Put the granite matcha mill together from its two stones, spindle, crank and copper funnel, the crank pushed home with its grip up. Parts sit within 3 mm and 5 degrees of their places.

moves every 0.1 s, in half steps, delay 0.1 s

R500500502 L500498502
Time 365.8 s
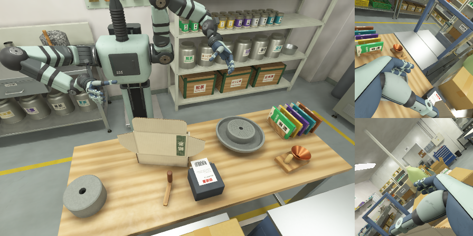C544 R439598383597482482480494402080t513490603i518589604m503590605r489590602e343584411 L549590419471535411409462515081t513510603i518411604m503411605r489410602e483539461

hold
Li501500500r500509501
Lm501500500r500536496
R500498504 Li502500500m502500500r502553473
Lr502543457
Lr502519463
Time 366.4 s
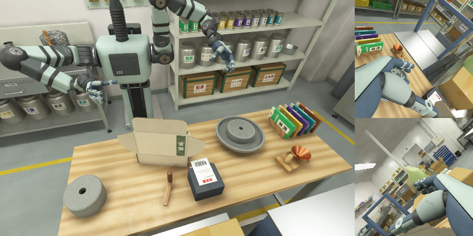C544 R439598383597482482480494402080t513490603i518589604m503590605r489590602e343583411 L549590419471535411409462515081t513510603i519411604m504411605r489448596e483539461

hold
Lr500501494
Lr500500496
R500484502 Lr500499497
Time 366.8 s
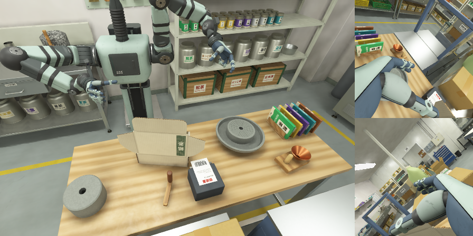C544 R439598383597482482480494402080t513490603i518589604m503590605r489590602e343583412 L549590419471535411409462514081t513511603i520411604m505411605r491467559e483539461

R500458502
R500432504e480410564 L500500504
R500416504e479394592
R498408504e495386610
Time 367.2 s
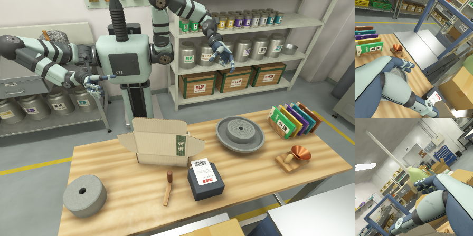C544 R439589383597482482480494402080t513490603i518589604m503590605r489590602e340572419 L549591419471535411409462515081t513511603i520411604m505411605r491466556e483539461

R498402502e501404611
R498402500e492446586
R498408500e482482550
R496416498e481500526
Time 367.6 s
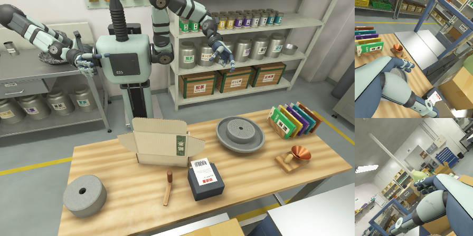C544 R439568384597482482481493402080t513490603i518589604m503590605r489590602e338553440 L549591420471534411409462515081t513511603i520411604m505411605r491466556e483539461

R496428500e485506510
R498442502e490508501
R500452502e495506495
R502466502e498504496
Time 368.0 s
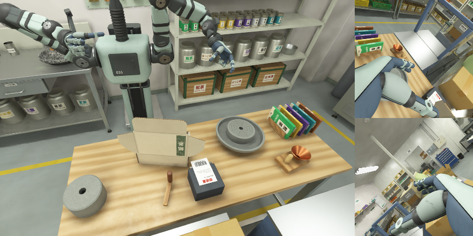C544 R438552383597482482481494402080t513490603i518589604m503590605r489590602e335554444 L548591419471535411409462515081t513511603i520411604m505411605r491466556e483539460

Re500502496
R500496504
hold
hold
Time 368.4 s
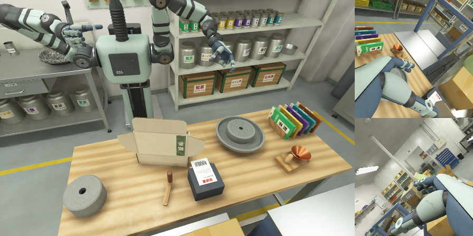C544 R439548384597482482481494402080t513490603i518589604m503590605r489590602e334555444 L549591419471535411409462515081t513511603i520411604m505411605r491466556e483539460

hold
hold
R500498504
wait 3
B503500507
B508501518
B515503530
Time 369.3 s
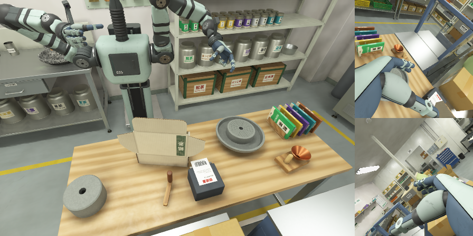C544 R440547384597482483482494402080t513490603i518589604m503590605r489590602e335555443 L550590421473534410408462513081t513511603i520411604m505411605r491466556e484539460

B520504542
B525505552
B529505561
B532506567
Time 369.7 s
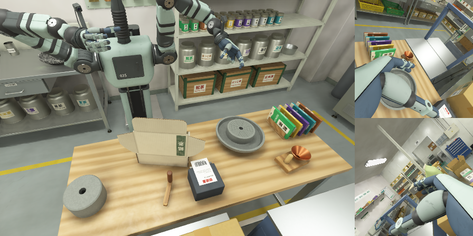C544 R459548377598482497496494400080t513490603i518589604m503590605r489590602e345555424 L562591428485535407407462500081t513511603i520411604m505411605r491466556e491539459

B534507573
B534508574
B535508576
B534507573
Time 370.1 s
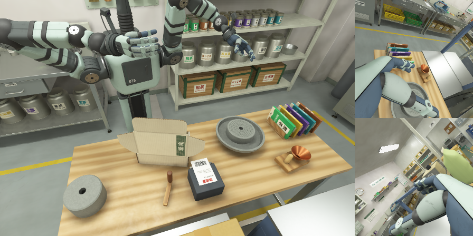C544 R491548372597482519518494402080t513490603i518589604m503590605r489590602e368555394 L580590446506535406410462480081t513511603i520411604m505411605r491466556e503539460

R499498506 B532507569
B529506562
B526505554
B521504544
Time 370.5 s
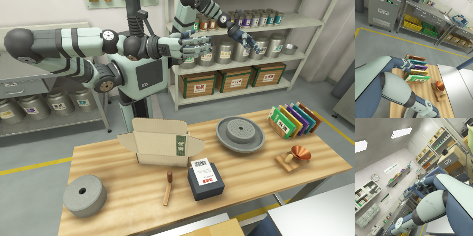C544 R521548375591482538538494407080t513490603i518589604m503590605r489590602e397555370 L593591465525535410416462462081t513511603i520411604m505411605r491466556e514539464

B515503533
B509501520
B504500509
hold
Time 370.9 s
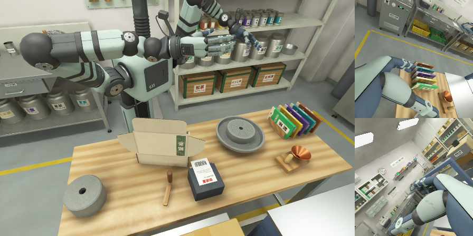C544 R533548378587482546545494411080t513490603i518589604m503590605r489590602e413555361 L597591474533535412419462455081t513511603i520411604m505411605r491466556e520538466

hold
hold
hold
hold
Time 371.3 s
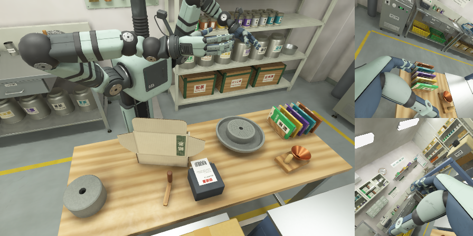C544 R532547378587482546546494411080t513490603i518589604m503590605r489590602e413555361 L596590474533535412419462455081t513511603i520411604m505411605r491466556e520539466

hold
hold
hold
Le493496505
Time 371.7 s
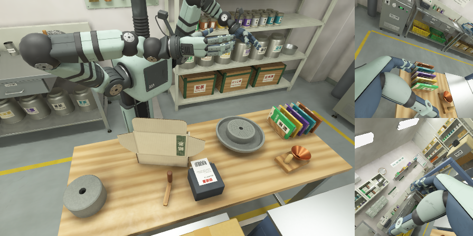C544 R532548378587482546545494411080t513490603i518589604m503590605r489590602e413555361 L597591474533535412419462455081t513511603i520411604m505411605r491466556e520539466

Le478490519
Le466486530
Le465486536
L498502498t500498501i500505501m500502500e475490525
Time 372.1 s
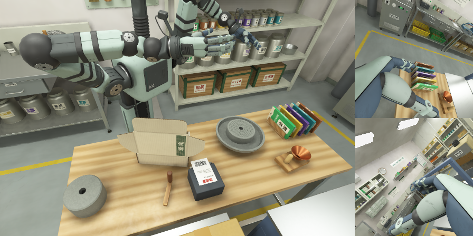C544 R533548378587482546546494411080t513490603i518589604m503590605r489590602e413555361 L597591474533534412419462455081t513511603i520411604m505411605r491466556e516537470

L505516476504502498500t500495501i500508501m500506500e501502492
L514532453506504497500t500492501i500510501m500509500e523512462
L522544434509504495500t500490501i500510500m500510500
L525552424511506495500t500489500i500510500m500510500
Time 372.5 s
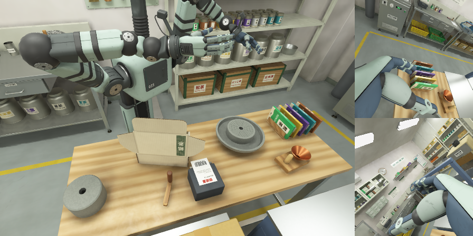C544 R532548378587482546545494411080t513490603i518589604m503590605r489590602e413555361 L599596467532537413418465455072t513504604i520421606m505418605r491466556e515537470

L524556420511508495500t500489500i500504500m500511500
L524556420509506493500t500495500i500504500m500505500
L524556418509506493500t500496500i500504500m500505500
L524556418511506493500t500497500i500501500m500502500
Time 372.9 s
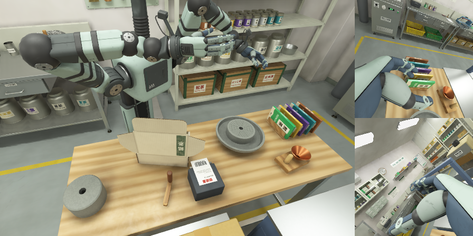C544 R532548378587482546545494411080t513490603i518589604m503590605r489590602e413555361 L605608449529542414414472457052t513493605i520429606m505428605r491466556e522543456

L524558416511506493500t500485499i500506500m500508499r500500498e511542441
L524558416511508493500t500499500i500501500m500501500r500500499e510528465
L526556419511508493500t500494499i500504499m500503499e513522479
L526558421511506493500t500505500i500499500m500498500r500500501e518522484
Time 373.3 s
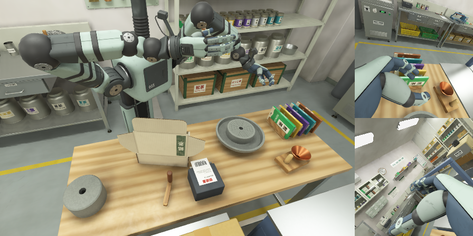C544 R532548378587482546545494411080t513490603i518589604m503590605r489590602e413554361 L611621430526548416410480461041t513486605i520433606m505433605r491466555e525551444

L526558417511506493500e526524485
L526556417513506495500i500498500e536526488
L526556417511506495500e543530493
R500500502 L526556417511506493500e547538492
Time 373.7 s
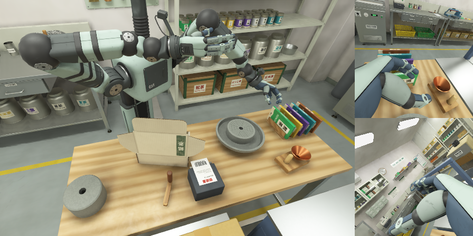C544 R532548378587482546545494411080t513490603i518589604m503590605r489590602e413554361 L617635411523554419408487464045t513489604i520432605m505432605r491466556e531556441

L526556419511506493500e539554475
L526556421511506493500e530564465
L523554424511506493500e533564474
L520546432509506493500e531562480
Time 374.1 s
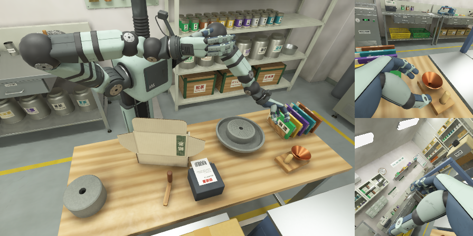C544 R533548378587482546545494411080t513490603i518589604m503590605r489590602e413555361 L623648392522560423405494468045t513490604i520432605m505432605r491466556e539567437

L519540442507506495500e523560479
L516534450506504497500e515558478
L511528459504504497500
L508522469504502497500
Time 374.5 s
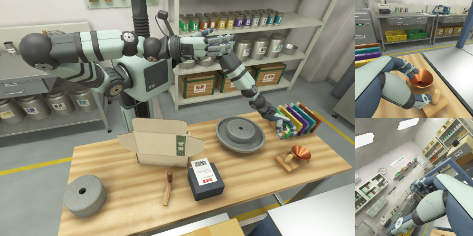C544 R533548378587482546545494411080t513490603i518589604m503590605r489590602e413555361 L627657379521563426404499472045t513490604i520432605m505432605r491466556e544579432

L504510484
hold
hold
hold
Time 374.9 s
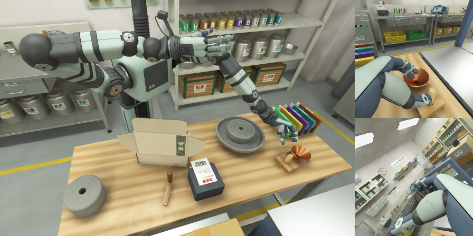C544 R532548378587482546545494411080t513490603i518589604m503590605r489590602e413555361 L628659376522564427404500472045t513490604i520432605m505432605r491466556e545584430

hold
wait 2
L500496504
hold
hold
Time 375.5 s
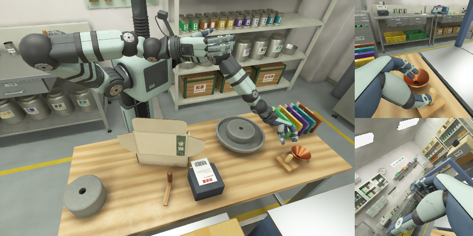C544 R532548378587482546545494411080t513490603i518589604m503590605r489590602e413555361 L628659376522564426404500472045t513490604i520432605m505432605r491466556e545584430

L500502502t500499500
L503518492t500496500i500504500m500503500
L506534483t500494500i500505500m500504500
L509544477500502500500i500505500m500504500
